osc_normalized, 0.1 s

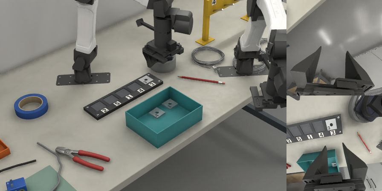R 140 -39 112, -1 0 -100, -65 76 1, 48. L 398 293 103, -7 0 -100, 6 100 0, 75. Camera 1532 -108 1003, -80 1 -60, 4 100 -3

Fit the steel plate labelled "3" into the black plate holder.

done
